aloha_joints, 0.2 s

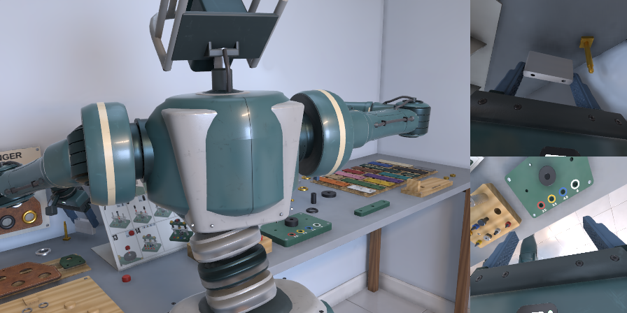R joints 88 80 -84 124 -88 94 -136, 352 -339 193, -1 -1 -100, 0 -100 1, 110. L joints 67 38 -72 58 -92 60 -35, 640 263 57, 31 -33 -89, 74 67 1, 75. Torso joints 429. Base. Camera -717 259 540, 91 -34 -22, -36 -93 -3
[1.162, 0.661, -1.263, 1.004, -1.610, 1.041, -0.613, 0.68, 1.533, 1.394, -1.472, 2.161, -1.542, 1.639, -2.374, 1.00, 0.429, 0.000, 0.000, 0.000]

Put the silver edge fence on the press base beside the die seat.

[1.217, 0.711, -1.260, 1.112, -1.618, 1.105, -0.534, 0.60, 1.533, 1.395, -1.472, 2.162, -1.542, 1.638, -2.374, 1.00, 0.429, 0.000, 0.000, 0.000]
